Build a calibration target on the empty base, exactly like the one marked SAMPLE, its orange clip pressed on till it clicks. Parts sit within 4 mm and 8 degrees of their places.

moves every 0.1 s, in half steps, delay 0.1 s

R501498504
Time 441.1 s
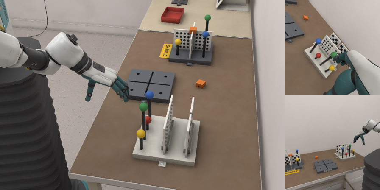C537 R466671476500600500599500513096t515488623i521606624m504606625r487607622l472604602e409581411

hold
Ri501500500r500489501l500498501
Ri502500500m501500500r500458494l502476507
Rm502500500r502436467l506446496
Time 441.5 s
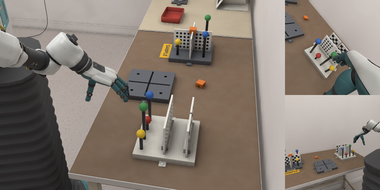C537 R466671476500600500599500513096t515488623i522605624m504606625r487592623l472599605e409581411

Rm502500500r503447447l507438468
Ri501500500r502476454l504461454
Rr501496475l501488464
Rl501500483
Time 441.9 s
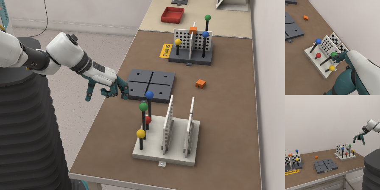C537 R466671476500600500599500513096t515488623i524605624m506606625r490540569l478539564e409581411

Rt500501500i500499500m500499500r500500496l501500495
Rt500512501i500485501m500488500l501500496
Ri500485501l500500498
Rt500514501i500487500m500488500
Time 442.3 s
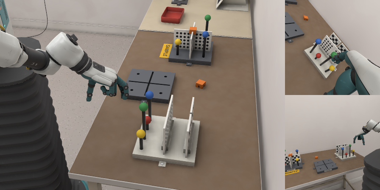C537 R466671476500600500599500513080t515499624i524591625m506596625r490540566l479539560e409581411

Rt500512500i500489500m500488500
Rt500513500i500488500m500488500
Rt500513500i500488500m500488500
Rt500512500i500488500m500488500
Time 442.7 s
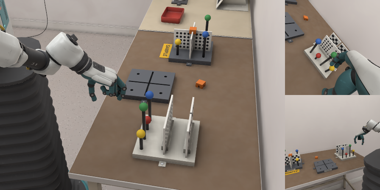C537 R466671476500600500599500513051t515513624i524578625m506582625r490540566l478539560e409581411

Rt500510500i500488500m500488500
Rt500509500i500495500m500488500
Rt500508500i500495500m500495500
Rt500503500i500498500m500496500
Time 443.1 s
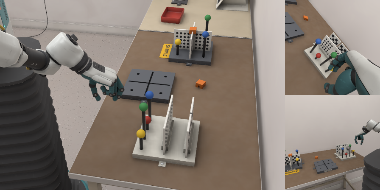C537 R466671476500600500599500513030t515524624i524569625m506570625r490540566l478539560e409581411

Rt500499500i500499500m500499500
Rt500505499i500496499m500495499l500500499
Rt500501500i500499500m500499500l501500500
Rt500507499i500497499m500497499r500500499l501500499
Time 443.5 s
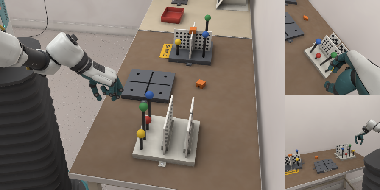C537 R466671476500600500599500513025t515526624i524566625m506567625r490540566l478539559e409581411

Rt500499500i500502500m500501500r500500501l500500501
hold
Rr500500501
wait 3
R499496504
R499496506
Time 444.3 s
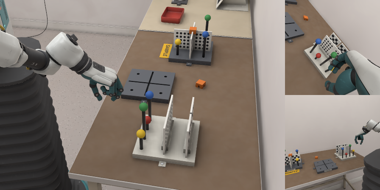C537 R466671476500600500599500513027t515526624i524568625m506567625r490540566l478539560e409581411

hold
hold
hold
B500500501
B497503508
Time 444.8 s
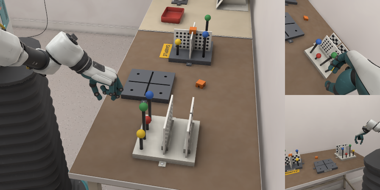C537 R466671477500600500599500514027t515526624i524568625m506567625r490540566l478539560e410580411

B492507522
B486511537
B480514550
B476518560
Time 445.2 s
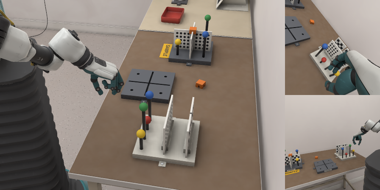C537 R465671493500600500597500525027t515526624i524568625m506567625r490540566l478539560e415580420

B473520569
B471521574
B470522577
B471521574
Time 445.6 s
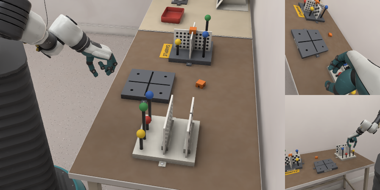C537 R457671518500600500590500543027t515526624i524568625m506567625r490540566l478539560e422580439

B473520570
B475518563
B480515551
B485511539
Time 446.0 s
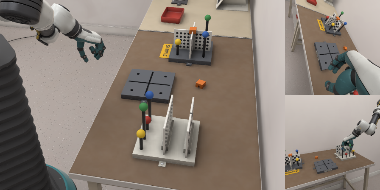C537 R444670543500600500580500560027t515526624i524568625m506567625r490540566l478539560e426580457

B491507525
hold
hold
B500500500
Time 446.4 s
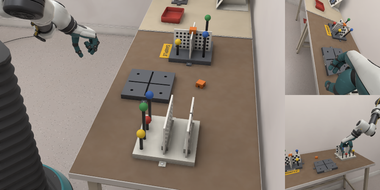C537 R442671546500600500579500562027t515526624i524568625m506567625r490540566l478539560e426581461

R501496504
R506492503499502496500
R524484501503504492500
R550476497504508487500
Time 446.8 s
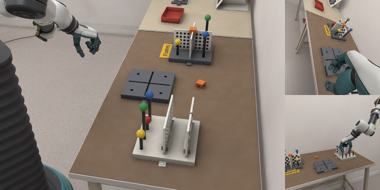C537 R445669546503600501579497561027t515526624i524568625m506567625r490540566l478539560e426580461

R574466492506512485500
R593456485507518481500
R610444477509522475500
R624434465510526472500
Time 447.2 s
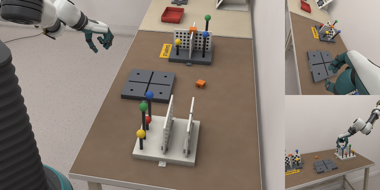C537 R465660542517598505585482550027t515526624i524568625m506567625r490540566l478539560e423583455

R633424452510528470500
R639416435512532470500
R642410414512536468500
R641410394512542470500
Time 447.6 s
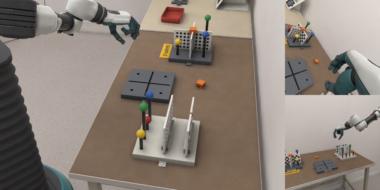C537 R494644528537592507588462528027t515526624i524568625m506567625r490540566l478539560e419592447

R633414377515546474500
R624422360515548478500
R612436346516548482500
R595454338515548488500
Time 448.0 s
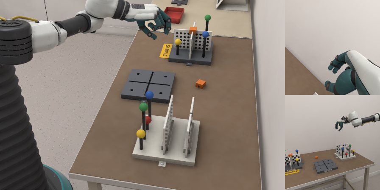C537 R518630500550586502586450496027t515526624i524568625m506567625r490540566l478539560e416605442

R581476336515548494500
R565502342512544498500e502590516
R551526354511540505500e508590529
R538550378510534511500
